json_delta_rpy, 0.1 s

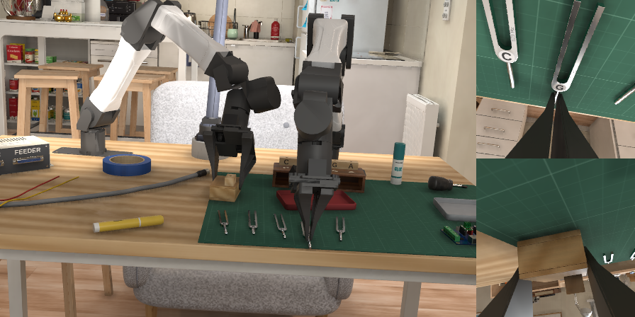R 325 93 22, 70 -3 -72, 5 100 1, 52. L 560 267 14, 40 4 -92, -10 100 0, 4. Camera 1519 255 371, -96 -11 -24, -13 99 4

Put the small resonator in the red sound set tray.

{"right": {"grip": 0.56}, "left": {"position": {"x": 0.5, "y": -0.4, "z": 0.1}, "rotation": {"roll": -0.1, "pitch": -0.1, "yaw": -0.1}, "grip": 0.00}}
